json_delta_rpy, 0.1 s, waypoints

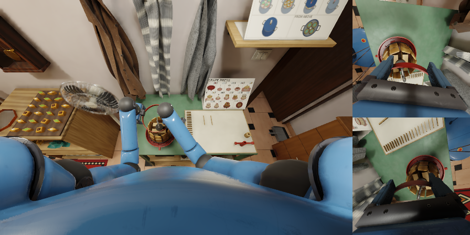R 454 36 316, 27 -7 -96, -94 17 -28, 89. L 487 226 316, 28 -4 -96, 95 -16 28, 89. Base. Head 0 61. Camera 96 -1 990, 49 0 -87, 0 -100 0

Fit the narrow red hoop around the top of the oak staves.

{"right": {"position": {"x": 2.8, "y": 5.1, "z": -24.8}, "rotation": {"roll": 1.5, "pitch": 4.4, "yaw": 0.3}, "grip": 0.94}, "left": {"position": {"x": -0.3, "y": -5.0, "z": -26.6}, "rotation": {"roll": -0.2, "pitch": 4.9, "yaw": -0.5}, "grip": 0.94}, "base": {"forward": 0.0, "left": 0.7, "turn_left": 0.0}, "head": {"pan": -0.7, "tilt": 0.0}}
